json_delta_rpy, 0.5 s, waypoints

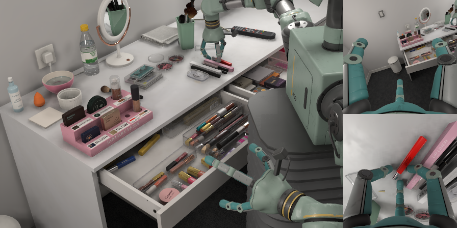R 234 -759 17, -7 -6 -100, 76 64 -9, 38, tips 0 -27 147, 24 14 146, -23 14 147. L 343 266 259, 61 -79 -7, -76 -61 22, 142, tips 0 82 147, 71 -41 147, -71 -41 147. Base. Camera 482 1070 953, -2 -83 -55, -100 7 -6

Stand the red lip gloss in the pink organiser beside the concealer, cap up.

{"right": {"position": {"x": 0.0, "y": 0.2, "z": -0.6}, "grip": 0.15, "thumb": {"thumb_x": 0.0, "thumb_y": 12.7, "thumb_z": 0.4}, "index": {"index_x": -7.2, "index_y": -3.7, "index_z": -0.1}, "middle": {"middle_x": 6.3, "middle_y": -5.6, "middle_z": 0.8}}, "left": {"position": {"x": -0.2, "y": 0.2, "z": 0.0}, "rotation": {"roll": 0.1, "pitch": 0.1, "yaw": 0.0}}, "base": {"forward": -0.1, "left": 0.1, "turn_left": 0.0}}
